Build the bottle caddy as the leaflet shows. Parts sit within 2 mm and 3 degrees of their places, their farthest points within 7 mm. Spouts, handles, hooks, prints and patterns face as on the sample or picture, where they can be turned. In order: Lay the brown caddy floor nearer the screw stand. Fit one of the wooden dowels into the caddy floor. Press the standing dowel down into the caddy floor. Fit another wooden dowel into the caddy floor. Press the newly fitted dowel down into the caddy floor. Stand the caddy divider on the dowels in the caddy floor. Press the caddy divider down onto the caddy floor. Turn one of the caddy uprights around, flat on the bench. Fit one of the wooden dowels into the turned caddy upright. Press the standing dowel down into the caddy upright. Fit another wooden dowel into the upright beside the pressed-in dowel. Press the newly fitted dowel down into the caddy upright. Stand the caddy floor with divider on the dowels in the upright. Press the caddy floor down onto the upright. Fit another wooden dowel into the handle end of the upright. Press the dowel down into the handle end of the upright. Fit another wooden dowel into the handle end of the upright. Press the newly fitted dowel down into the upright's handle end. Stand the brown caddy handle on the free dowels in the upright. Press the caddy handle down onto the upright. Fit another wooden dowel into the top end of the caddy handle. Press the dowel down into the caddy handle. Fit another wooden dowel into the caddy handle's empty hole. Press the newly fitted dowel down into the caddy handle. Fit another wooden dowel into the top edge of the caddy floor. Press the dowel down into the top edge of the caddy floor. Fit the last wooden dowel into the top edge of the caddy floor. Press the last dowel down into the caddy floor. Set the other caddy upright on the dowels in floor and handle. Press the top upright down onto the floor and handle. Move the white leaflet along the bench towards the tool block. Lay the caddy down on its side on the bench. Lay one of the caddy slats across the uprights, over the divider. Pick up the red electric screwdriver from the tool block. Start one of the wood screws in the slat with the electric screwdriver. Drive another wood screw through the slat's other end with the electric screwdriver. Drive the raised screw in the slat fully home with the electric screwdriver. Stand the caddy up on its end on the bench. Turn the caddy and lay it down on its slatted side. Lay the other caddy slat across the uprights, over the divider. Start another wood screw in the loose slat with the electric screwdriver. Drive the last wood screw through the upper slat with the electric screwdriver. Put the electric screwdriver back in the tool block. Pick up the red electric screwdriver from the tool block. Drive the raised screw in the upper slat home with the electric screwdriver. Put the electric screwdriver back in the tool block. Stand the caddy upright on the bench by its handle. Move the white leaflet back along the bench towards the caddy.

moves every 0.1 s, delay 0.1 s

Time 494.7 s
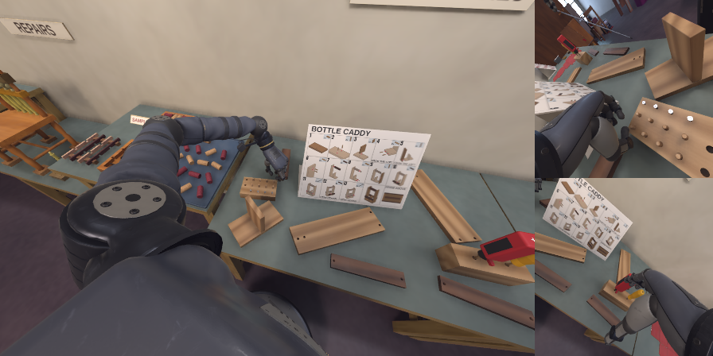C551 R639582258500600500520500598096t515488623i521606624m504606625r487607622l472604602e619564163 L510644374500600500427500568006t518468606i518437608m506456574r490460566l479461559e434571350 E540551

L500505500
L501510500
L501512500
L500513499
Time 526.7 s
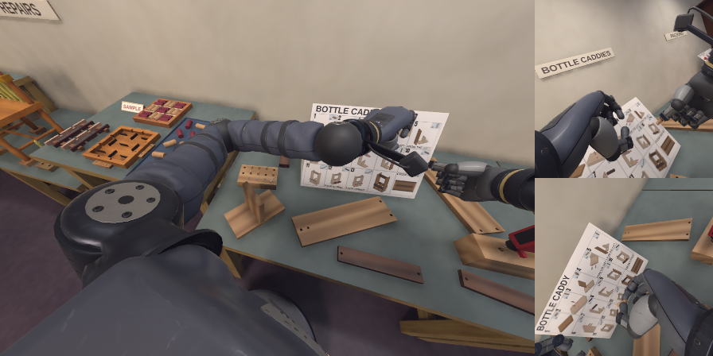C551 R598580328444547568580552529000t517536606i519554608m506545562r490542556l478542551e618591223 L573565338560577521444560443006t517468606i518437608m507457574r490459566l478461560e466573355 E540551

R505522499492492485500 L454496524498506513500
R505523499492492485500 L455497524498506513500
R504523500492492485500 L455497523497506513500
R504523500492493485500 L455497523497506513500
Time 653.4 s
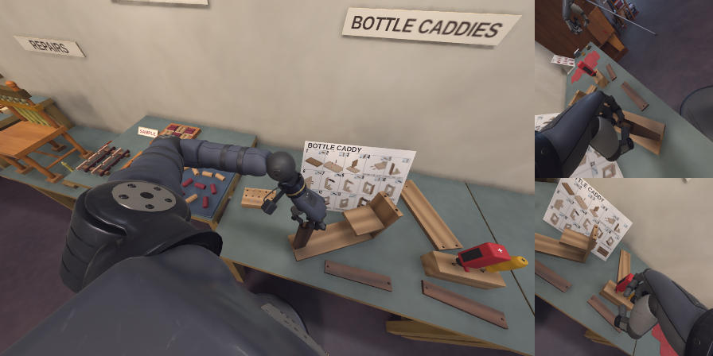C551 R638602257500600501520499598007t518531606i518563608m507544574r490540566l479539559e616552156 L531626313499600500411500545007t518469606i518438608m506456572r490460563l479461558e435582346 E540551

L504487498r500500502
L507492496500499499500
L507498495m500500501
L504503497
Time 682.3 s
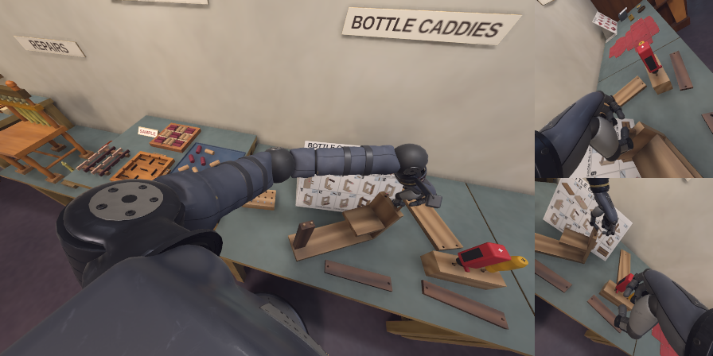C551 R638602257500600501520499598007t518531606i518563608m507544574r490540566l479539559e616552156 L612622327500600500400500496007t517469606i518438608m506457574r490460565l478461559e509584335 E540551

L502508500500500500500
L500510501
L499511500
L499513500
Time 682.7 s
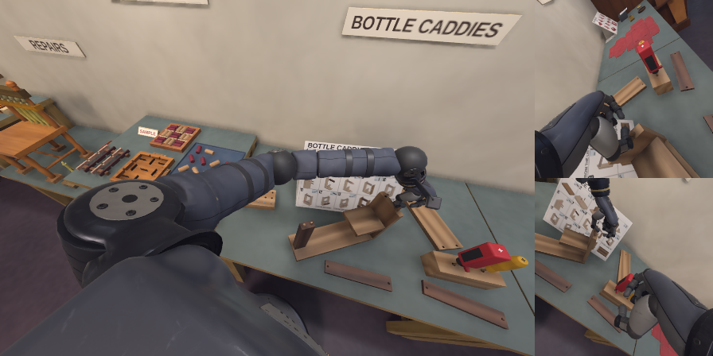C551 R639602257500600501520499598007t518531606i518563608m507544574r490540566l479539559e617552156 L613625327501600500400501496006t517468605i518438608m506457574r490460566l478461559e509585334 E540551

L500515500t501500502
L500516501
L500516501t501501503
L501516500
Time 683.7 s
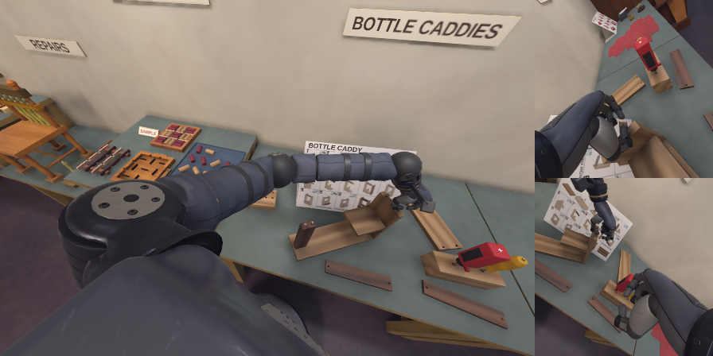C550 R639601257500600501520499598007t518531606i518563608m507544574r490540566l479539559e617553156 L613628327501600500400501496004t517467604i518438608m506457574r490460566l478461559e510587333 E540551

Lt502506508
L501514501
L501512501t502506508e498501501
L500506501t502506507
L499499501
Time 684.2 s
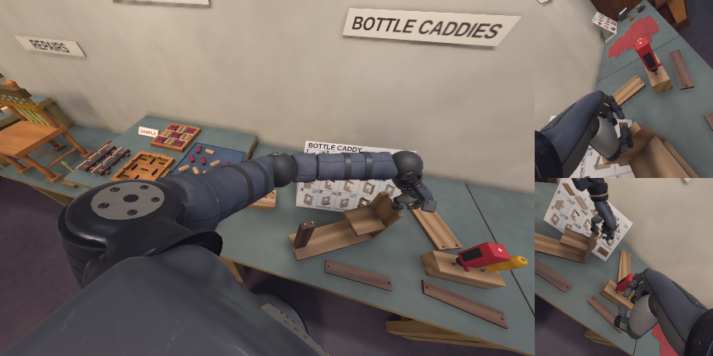C551 R639601257500600501520499598007t518531606i518563608m507544574r490540566l479539559e617553156 L613627327501600500400501496006t517468607i518438608m506457574r490460566l478461559e510585334 E540551

L494491503500498500500
L486485507500496499500
L474484512500494498500t500500499
L463492518500493499500t499497496
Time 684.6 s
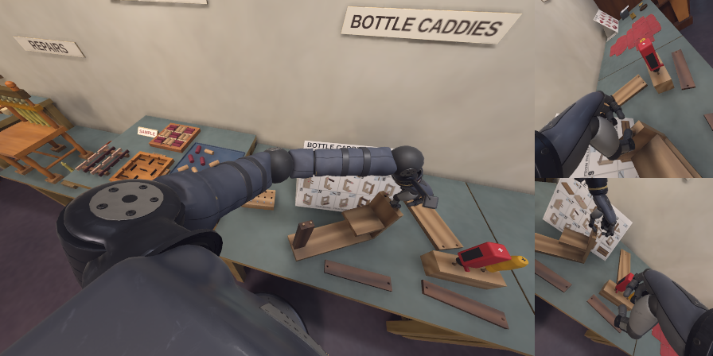C551 R638602257499600501520499598007t518531606i518563608m507544574r490540566l479539559e616552156 L608622329501600500400501492011t519473612i518438608m506457574r490460566l478461559e503585338 E540551

L457502522499493500500t499496495
L454509523500493500500t499497496
L453514522500494500500
L452516521500494500500e451506511
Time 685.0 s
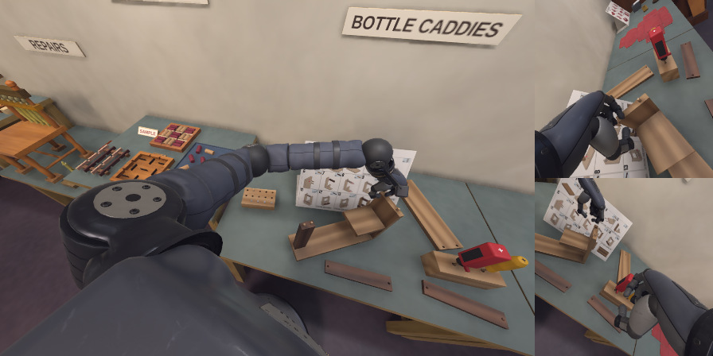C551 R638602257499600501520499598007t518531606i518563608m507544574r490540566l479539559e616552155 L590624338502600500402502482007t518469607i518438608m506457574r490460566l478461559e484590344 E540551

L451517520500494501500
L451518519500495501500
L452519519500495501500
L452519519500494501500
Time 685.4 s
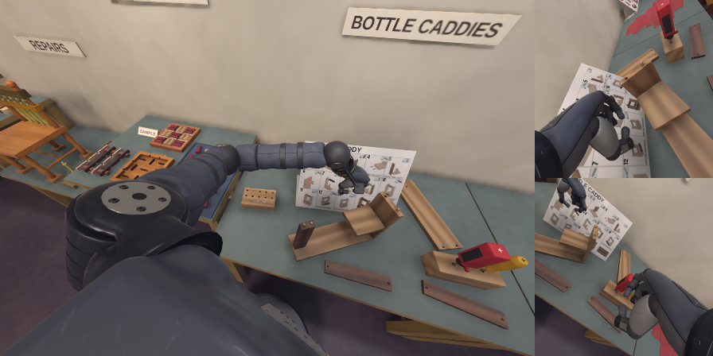C551 R639602257500600501520499598007t518531606i518563608m507544574r490540566l479539559e616552156 L569631347502600501403502474006t518469606i518438608m506457574r490460566l478461559e463592347 E540551

L452519518500494501500
L452519517501494501500
L452520517501494501500
L452520518500493500500
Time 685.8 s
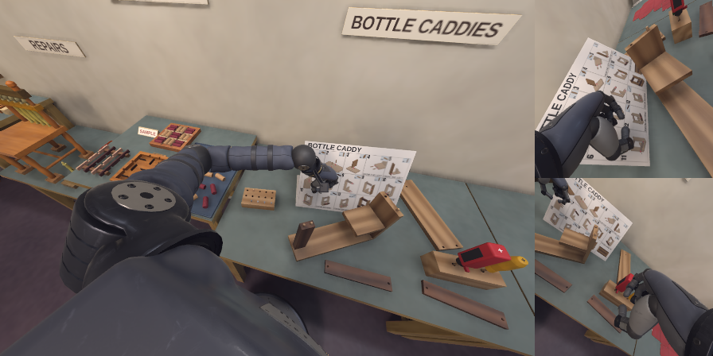C551 R638602257499600501520499598007t518531606i518563608m507544574r490540566l479539559e616552156 L549639354500600502406501465006t518469606i518438608m506457574r490460566l478461559e443590345 E540551

L452519518500493500500e458486493
L451519517501494500500
L451519517501494500500
L451518517500493500500
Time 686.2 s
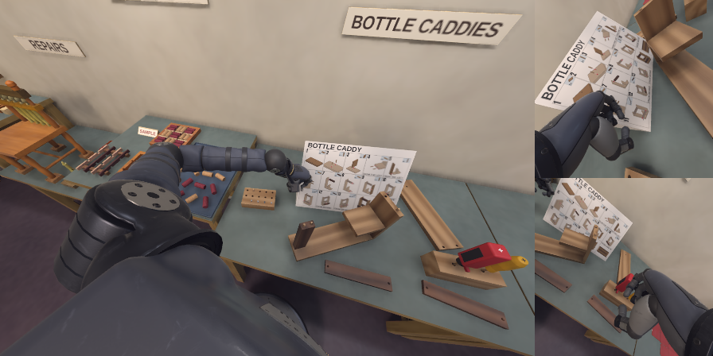C551 R638602257499600501520499598007t518531606i518563608m507544574r490540566l479539559e616552156 L528647362501600503410502456006t518469606i518438608m506457574r490460566l478461559e425584341 E540551

L451518517500493500500
L451518518500494500500
L451519518499494500500
L452520517499493500500
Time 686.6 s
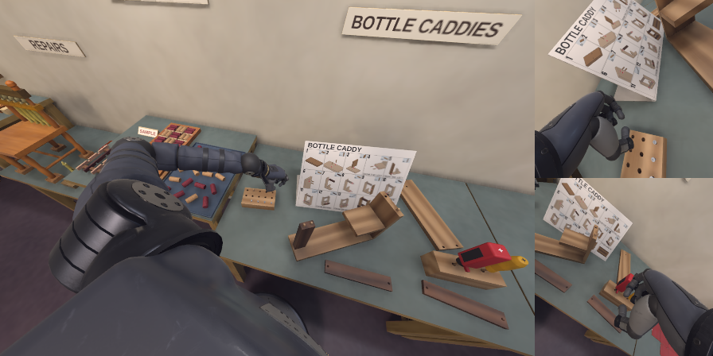C551 R639602257500600501520499598007t518531606i518563608m507544574r490540566l479539559e616552156 L507655369501600503415502448006t518469606i518438608m506457574r490460566l478461559e413575337 E540551

L456522515499493500500
L462522513499493500500
L472519510499494500500
L483514506499496500500
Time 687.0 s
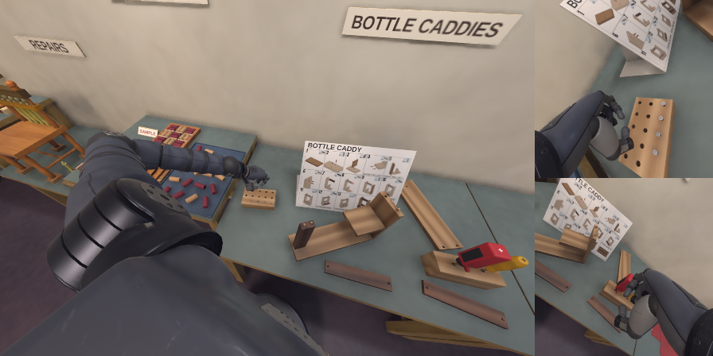C551 R639602257500600501520499598007t518531606i518563608m507544574r490540566l479539559e616552156 L489664375501600501421501439006t518469606i518438608m506457574r490460566l478461559e408572334 E540551

L492508503499497501500
hold
L500500500500500500500
hold
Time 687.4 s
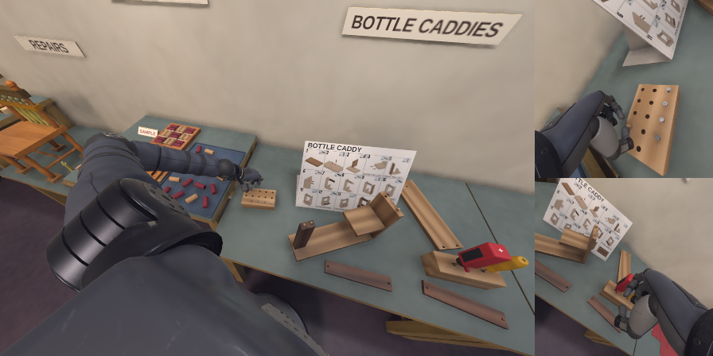C551 R638602257500600501520499598007t518531606i518563608m507544574r490540566l479539559e616552156 L486667377500600500423500437006t518469606i518438608m506457574r490460566l478461559e408572334 E540551

hold
hold
L500502500
L500504500
L500507500
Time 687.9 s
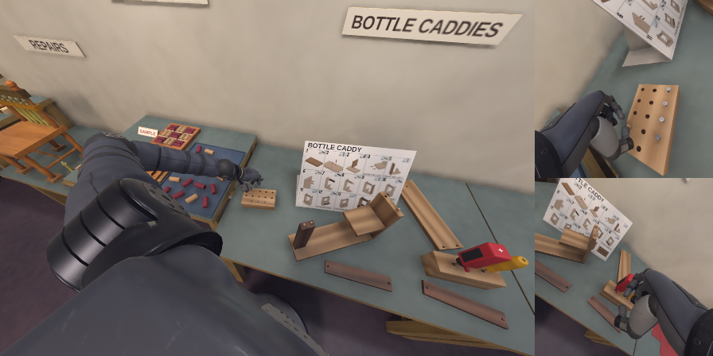C551 R638602257500600501520499598007t518531606i518563608m507544574r490540566l479539559e616552156 L486668377500600500422500437006t518469606i518438608m506457574r490460566l478461559e408573334 E540551

L500509501
L500510501
L500509500
L500507500
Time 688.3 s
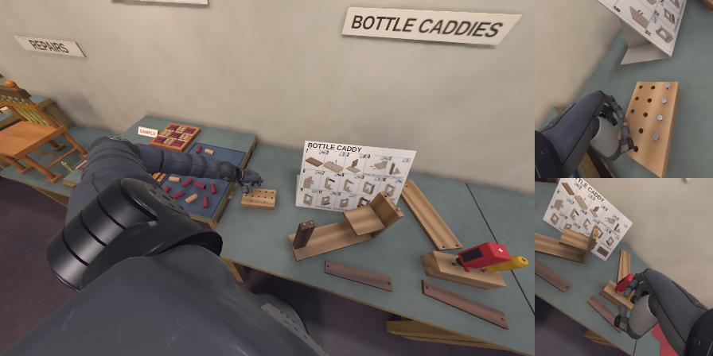C551 R638602257500600501520499598007t518531606i518563608m507544574r490540566l479539559e616552156 L486671377501600500422500437006t518469606i518438608m506457574r490460566l478461559e409575334 E540551

L500504500
hold
hold
Lt500497500i500504500
Lt499496500i500505500
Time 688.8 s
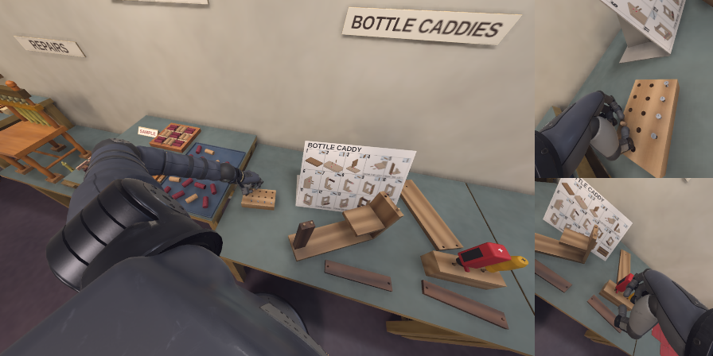C551 R638602257500600501520499598007t518531606i518563608m507544574r490540566l479539559e616552156 L486673377501600500422500437006t518469606i518438608m506457574r490460566l478461559e410576334 E540551

Lt500496500
Lt500497500i500500499
Lt500498500i500499500
Lt500498500
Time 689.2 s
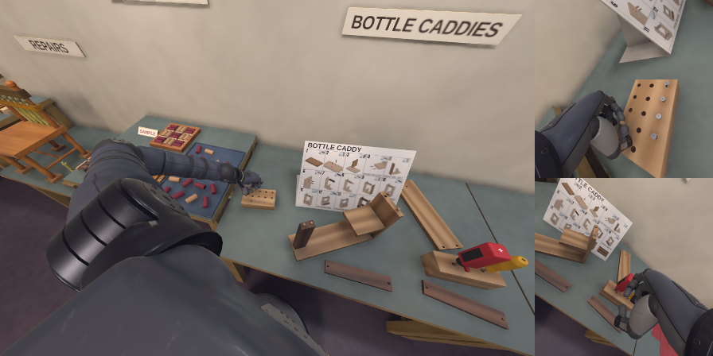C551 R638602257500600501520499598007t518531606i518563608m507544574r490540566l479539559e616552156 L486673377500600500422500437000t518464606i518441607m506457574r490460566l478461559e410576333 E540551

Lt500498500
Lt500497500
hold
Lt500501499i500501500
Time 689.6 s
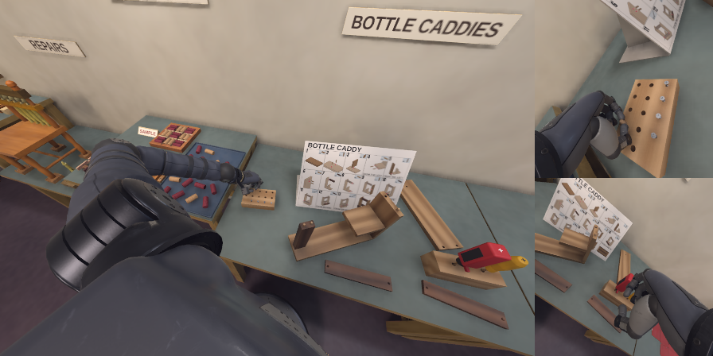C551 R638602257500600501520499598007t518531606i518563608m507544574r490540566l479539559e616552156 L486673377501600500422500437000t518462607i518440608m506457574r490460566l478461559e410576334 E540551

Lt500499498i500503499m500500498r500500499l501500498
Lt501498498i501505498m501500497r500500497
Ll501500497
Lt501497499m500500497r500500497
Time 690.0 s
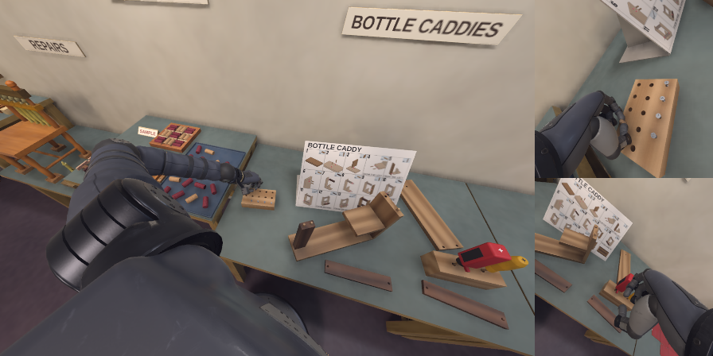C551 R638602257500600501520499598007t518531606i518563608m507544574r490540566l479539559e616552156 L486673377500600500422500437000t518462606i519443607m506457571r490460564l479461558e410576333 E540551

Lm500500497r500500497l501500498
Lt500496498m500500497l500500498
Li500503499m500500497r500500497l500500498
Lm500500497l500500498
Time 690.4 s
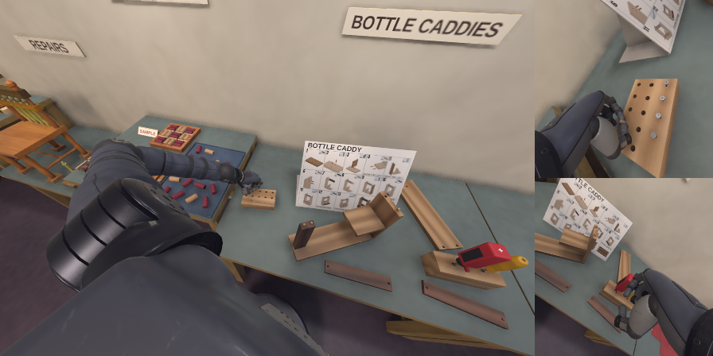C551 R639602257500600501520499598007t518531606i518563608m507544574r490540566l479539559e616552156 L486673377500600500422500437000t518462606i519443607m507457568r491460561l479461555e410576333 E540551

Lm500500497r500499497l500499498
L500499500
L500497500m500499498l500499498
L500494500m500499498r499499499
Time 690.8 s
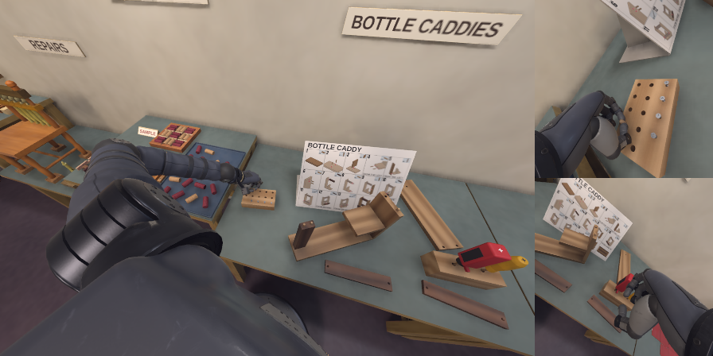C551 R639602257500600501520499598007t518531606i518563608m507544574r490540566l479539559e616552156 L486673377500600500422500437000t518462606i519443607m507457565r491459558l479460553e410576333 E540551

L500492500
L500489500
L500486500m500499499r500499499l500499499
L503482499
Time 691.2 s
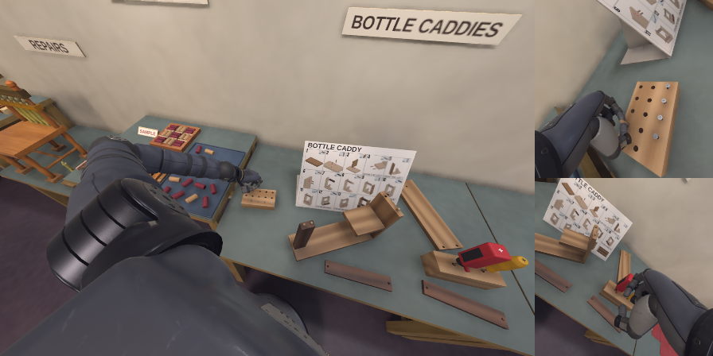C551 R639602257500600501520499598007t518531606i518563608m507544574r490540566l479539559e616552156 L486669377500600500422500437000t518462606i519443607m507456563r490459557l478459552e408573334 E540551

L507479497500502500500
L515476495500504500500
L525476492500505500500
L535478489500506499500
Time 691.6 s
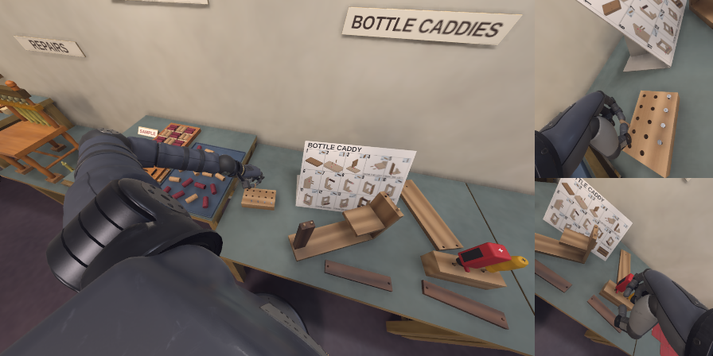C551 R639602257500600501520499598007t518531606i518563608m507544574r490540566l479539559e616552156 L490659375501600500420500440000t518462606i519443607m507455562r490458556l478458551e408570335 E540551

L543481486500507499500
L547484485500507499500e519516510
L548485485500507499500
L548485486500507499500
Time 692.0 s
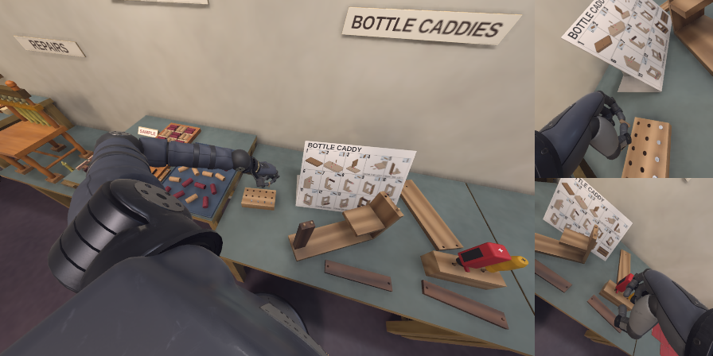C551 R639602257500600501520499598007t518531606i518563608m507544574r490540566l479539559e616552156 L509652370502600500415502448000t518462606i519443607m507455562r490458556l478458551e416576338 E540551

L548485485500507499500
L548484485500507498500
L547484486500507498500
L547484486500507499500
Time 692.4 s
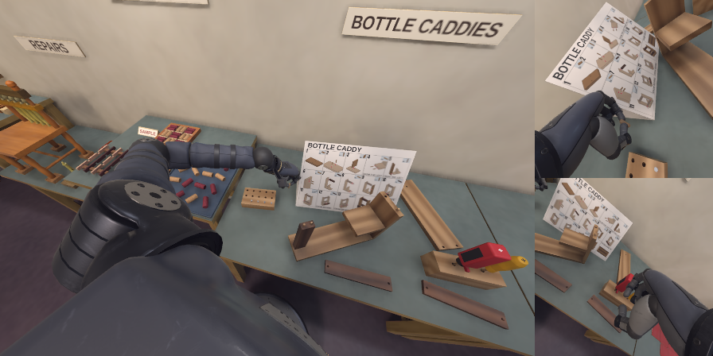C551 R638602257500600501520499598007t518531606i518563608m507544574r490540566l479539559e616552156 L529645363504600500410503457000t518462606i519443607m507455562r490458556l478458551e429585343 E540551

L548484486500507499500
L549484486500506499500
L548484486501506499500
L548483486500506500500
